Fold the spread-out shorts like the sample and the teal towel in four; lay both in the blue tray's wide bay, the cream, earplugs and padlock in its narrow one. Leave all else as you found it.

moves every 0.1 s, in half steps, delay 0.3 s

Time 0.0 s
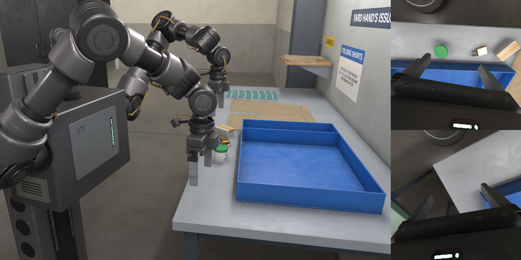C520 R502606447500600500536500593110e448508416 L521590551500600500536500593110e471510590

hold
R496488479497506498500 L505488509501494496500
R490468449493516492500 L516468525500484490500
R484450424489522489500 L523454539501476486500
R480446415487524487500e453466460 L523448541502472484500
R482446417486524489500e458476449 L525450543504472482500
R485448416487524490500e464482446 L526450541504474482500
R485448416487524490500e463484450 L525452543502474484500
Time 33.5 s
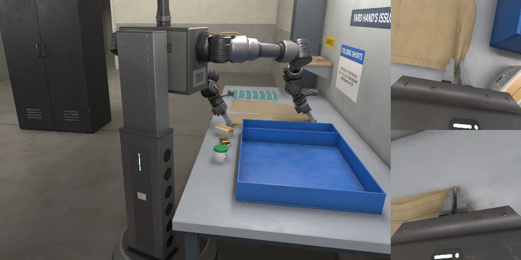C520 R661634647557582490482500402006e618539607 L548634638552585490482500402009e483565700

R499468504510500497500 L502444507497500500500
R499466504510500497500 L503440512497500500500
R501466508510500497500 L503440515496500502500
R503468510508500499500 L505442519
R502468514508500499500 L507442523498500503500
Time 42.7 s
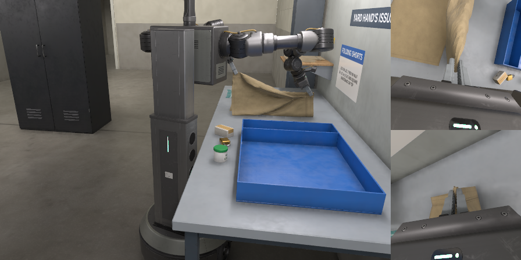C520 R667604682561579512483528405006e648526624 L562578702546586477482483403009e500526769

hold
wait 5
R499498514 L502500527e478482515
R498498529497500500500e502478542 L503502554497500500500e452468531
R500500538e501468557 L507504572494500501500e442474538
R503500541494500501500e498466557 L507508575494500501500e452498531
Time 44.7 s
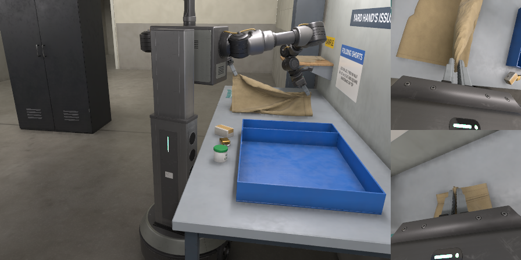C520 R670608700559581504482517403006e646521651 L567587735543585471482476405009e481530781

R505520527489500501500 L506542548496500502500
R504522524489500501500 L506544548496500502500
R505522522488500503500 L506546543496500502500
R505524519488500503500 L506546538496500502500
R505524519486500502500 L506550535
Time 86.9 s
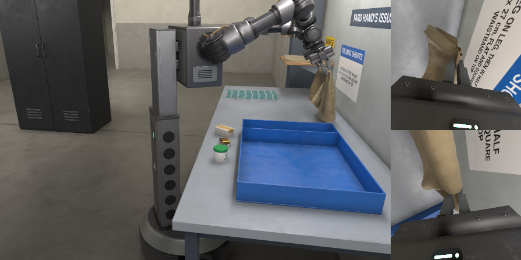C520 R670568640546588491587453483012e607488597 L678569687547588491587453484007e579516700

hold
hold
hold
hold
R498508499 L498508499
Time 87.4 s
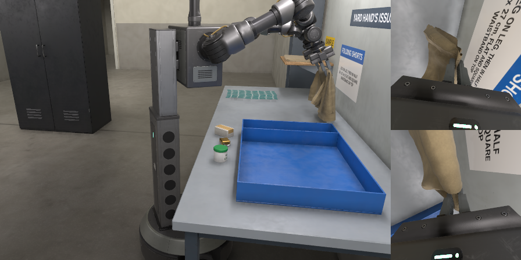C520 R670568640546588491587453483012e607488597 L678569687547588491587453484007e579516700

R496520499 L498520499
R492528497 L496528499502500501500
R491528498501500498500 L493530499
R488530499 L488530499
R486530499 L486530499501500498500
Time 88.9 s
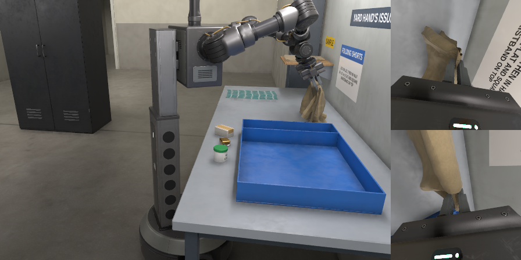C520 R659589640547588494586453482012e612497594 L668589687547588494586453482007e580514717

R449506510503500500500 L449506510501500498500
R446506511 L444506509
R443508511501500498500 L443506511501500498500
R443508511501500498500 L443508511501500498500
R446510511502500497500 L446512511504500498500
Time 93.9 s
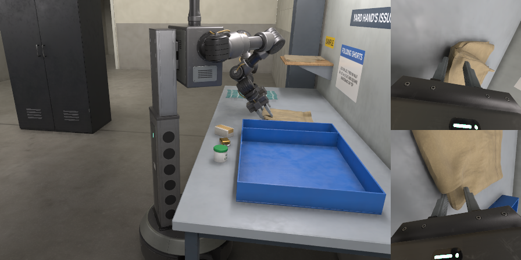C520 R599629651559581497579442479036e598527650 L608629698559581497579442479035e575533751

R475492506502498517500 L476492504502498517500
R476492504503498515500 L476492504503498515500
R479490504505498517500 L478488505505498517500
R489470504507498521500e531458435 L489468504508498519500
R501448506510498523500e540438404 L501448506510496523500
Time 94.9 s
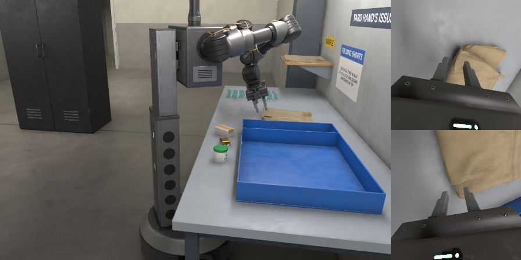C520 R592616654530595508594472479036e611509621 L601616701530595508594472478035e575515745

R528436510509498507540 L530436524508498509540e487448487
R533438510508500503540 L536438529508498503540e485446490
R533438510508500503540 L536438529509498502540e482438481
R533440510508500503539 L536438529509500502534e483442476
R534438509509500502500 L537436527509500502500
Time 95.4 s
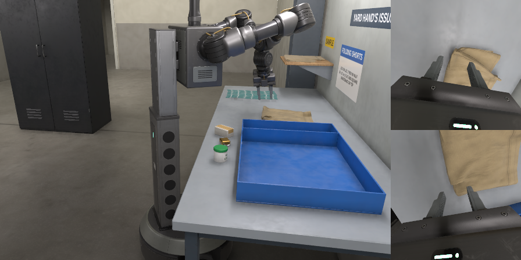C520 R597600656516597517597487479064e612499599 L606600704516597517597488479071e573501741

R535438507509500502500 L537436527509500502500
R531440509507498501500 L535442527509498502500
R521462506504498501500 L522462517
hold
hold
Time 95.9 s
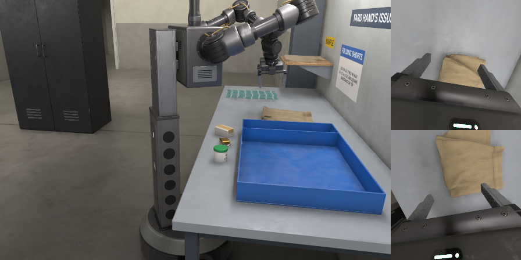C520 R605584658514596524597491479110e609491587 L615584711514596524597491479109e569490736

hold
hold
L500500500
B497500506
B491500516
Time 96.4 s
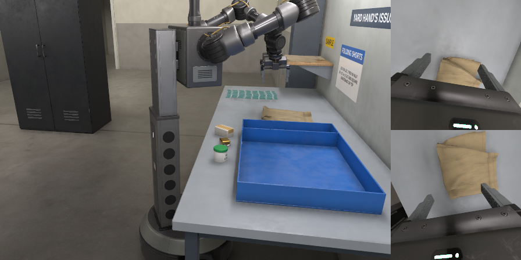C520 R607581658513596525598492480110e609491585 L617581713513596526598492479109e569489735

B484500528
R495496503 L492498504 B478499539
B471499551
R495498503 L495498503 B466498559
R496498502 B462498566
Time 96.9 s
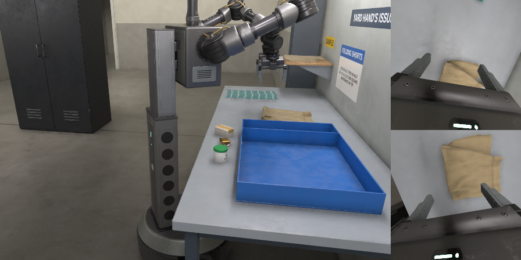C520 R599581667511596527599492489110e608491592 L604581722511596527599492489109e557489739

B460497572
B456497577
L497498500 B454497580
R496498499 B455497579
B456496579
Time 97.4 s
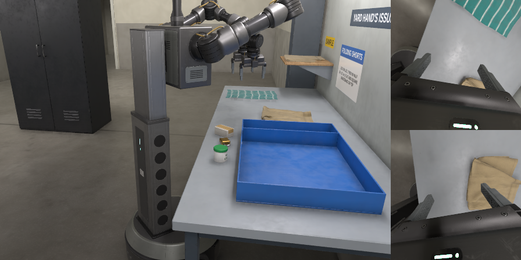C520 R574581685505596528599492512110e599491616 L566581740504596528599492512109e513489745

B456497576
B458497570
R502500497 B463497565
B467498559
B472498547
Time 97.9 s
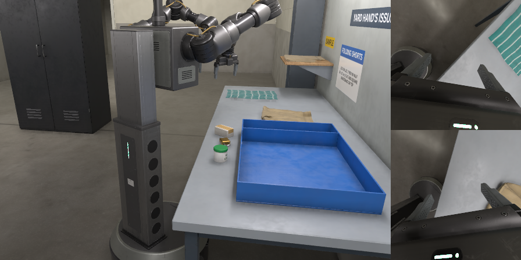C520 R539581698497596528592492539110e582491639 L516581748497596528592492539109e464489739

R504502501 L506502499 B477499538
B483499529
L506500499 B490499517
R503500500 B497499509
R504502501 L506502502 B500499510
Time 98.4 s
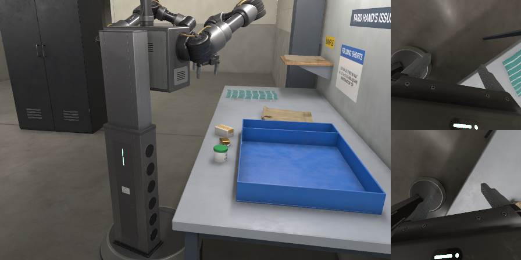C520 R516581700492596527583491555110e570491650 L485581745492596528583492555109e436489728

B500499521
L499502502 B500499535
B500499547
R492498501 L490498500 B500499557
L494500501 B500499565
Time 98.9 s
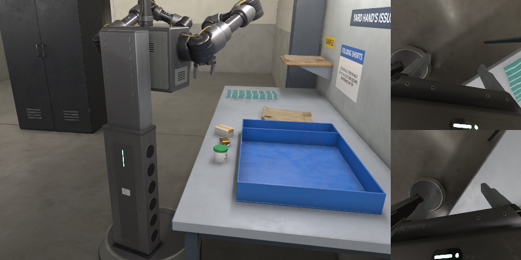C520 R512581704490596527580492559110e567491657 L478581748489596527580492559109e428489726

R499500502 B500499571
B500499576
B501499578
B501499577
B500499577
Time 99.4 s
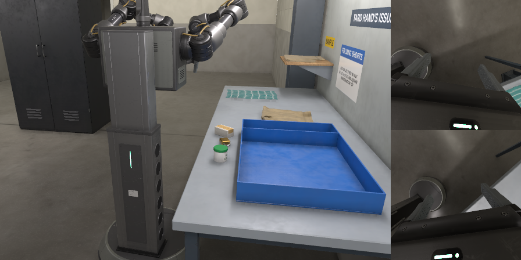C520 R486581718484596524563492577110e551491687 L442581753483596524563492577109e400489720

B500499572
B501499563
B501499555
B501499545
B501499534
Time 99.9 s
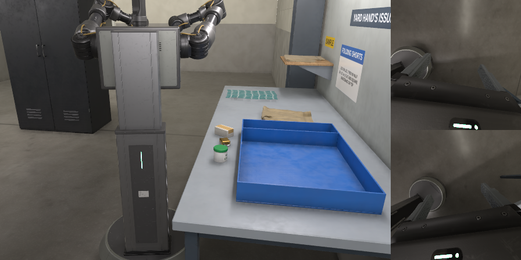C520 R454581727478596519541492591110e526491713 L403581748478596519541492591109e372489706

R503500500 B500499521
L503500500 B501499508
R506498499 L504498501 B506499495
B514499485
B522499480
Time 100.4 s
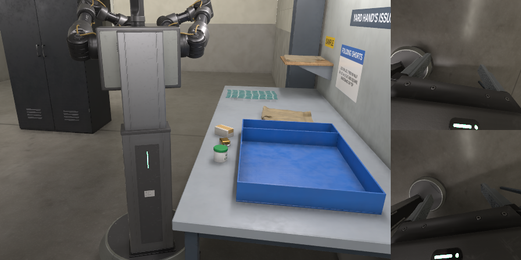C520 R441581728476596516531492595110e515491722 L388581743476596516531492595109e361489698

B531498475
L501504506 B540498469
B547498463
R502502501 B553498457
R504502501500502500500 L503502502500502500500 B558498449
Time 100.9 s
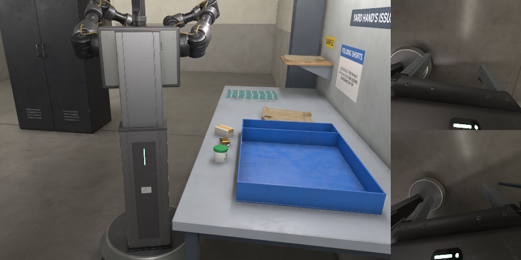C520 R454581739478596519541491591110e526491726 L403581761478596519541492591109e371489719

L504500501 B564497442
B568497437
B570497434
B570497432
B570496430
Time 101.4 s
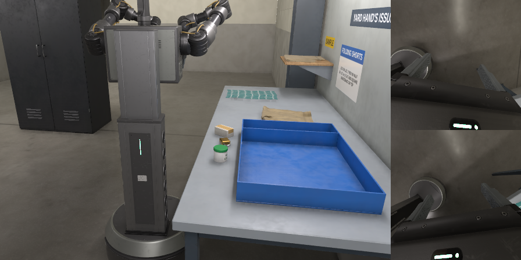C520 R480581765483596523560491579110e547491736 L435581797483596523560491579109e394489763

B569496430
B567497433
B562497438
B558497441
B553498446
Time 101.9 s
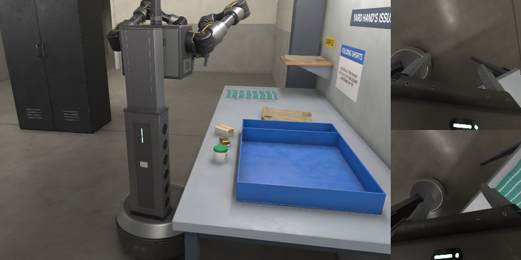C520 R517581786490596527579491561110e574491742 L482581829489596527579492561109e434489806

B547498453
B539499459
B532499467
R497498498 B523500477
R496498499 L494498498 B514500485
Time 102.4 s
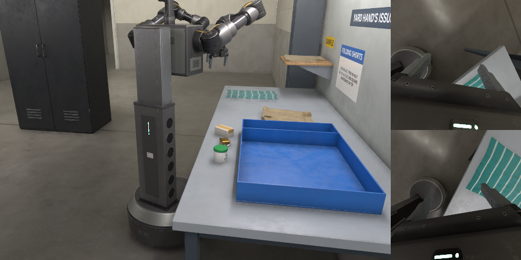C520 R547581795495596528589492545110e595491740 L521581844495596528589492545109e469489831

R493498499
Re497494500
hold
L498498499
hold
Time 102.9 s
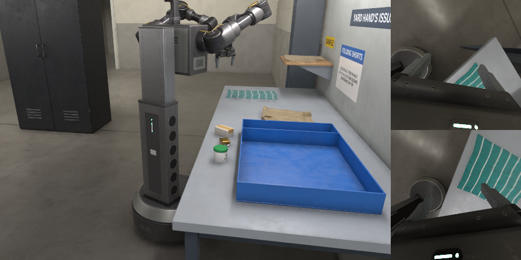C520 R554581797496596528591492541110e599491740 L530581847496596529591492541109e478489836

hold
hold
hold
R501498498500502500460 L500498497500502500460
R519500502497514500460 L509500495497514500460
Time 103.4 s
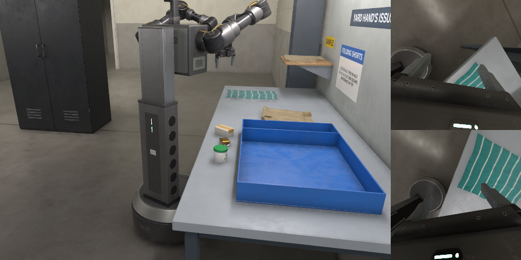C520 R555581797496596528591492541110e599490740 L531581846496596529591492541109e478489836

R538502507494528501460 L519502489495528503460
R547502509493536502500 L524502489495536503500
R548504507493538502460 L524504486493538502460
R549504508494540501470 L524504486493538502469
R548504507496538499500 L523504487494538501500
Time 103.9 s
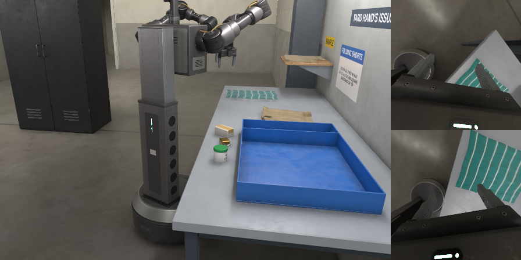C520 R560581798500597526596493527080e600490739 L533581845499596526596494526081e479489835

R547504509496538499500 L524504486496538502500
R548506507496538499500 L524506486496538502500
R547508509497538500500 L524508486496536502500
R549510508498538499500e498504506 L523508487496536499500
R548510510497538498500 L523510487497538498500
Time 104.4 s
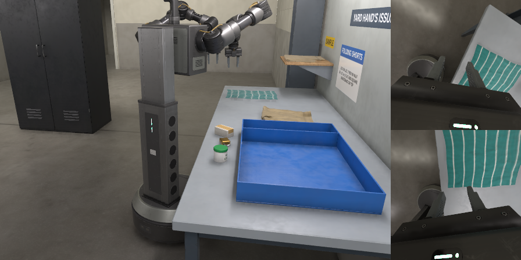C520 R572582800507598520600494494050e600492739 L539582841505598521600496494050e480490835

R547508509497536498500 L523510487497538498500e505500497
R547508509500536497500 L523510487498538499500
R548510507500538497500 L526510487498536499500
R549514506500538497500 L525512484498536499500
R549514508501536496500 L524514486498536499500
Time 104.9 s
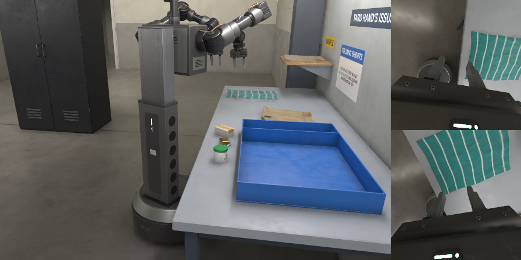C520 R586585802515598515591493459050e600494741 L546585838512598515591495459050e481490834

R548514510501536496500 L523514487500538497500
R547514509501538496500 L523516487500538497500
R545516508502536494500 L523516487501536496500
R548516507502536494500 L524518486501536496500
R548518507502536494500 L524518486501536496500
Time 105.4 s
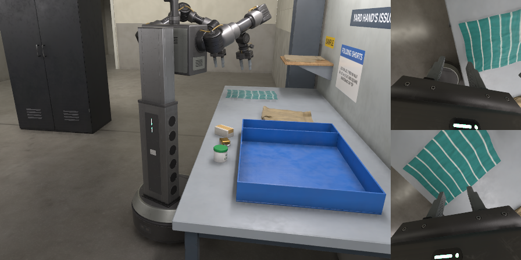C520 R597588804520597509575491434050e600498744 L551588835517598511575494434050e483493834

R549520508502536494500 L524518486501536496500
R547520509503536492500 L524520486502536494500
R547520509505536491500 L524520486502536494500
R547520509505536491500 L523522487502536494500
R548522507505536491500 L523522487505536494500
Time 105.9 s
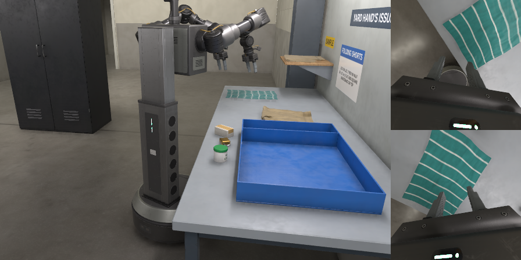C520 R609593806527596504550489414050e600503748 L558593831523597505551492414050e486496834

R547524509506534492500 L523524487505536494500e508528506
R547524509506534492500 L524524486503536492500
R549524508507534491500 L524526486503536492500
R548526510507534491500 L523526487506534492500e509526502
R547528509509534489500 L524526486506534492500e509534505
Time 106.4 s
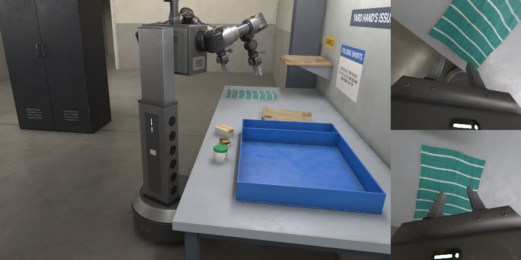C520 R621599808534594499521491403050e598511754 L564599828529596500521493402050e488502834

R547528509509534489500 L524528486505534491500
R547528509509532489500 L523528487505534491500
R545526508509530489500 L521528489507532491500e509530502
R528518504506520492500 L515518491505522494500
R512506501
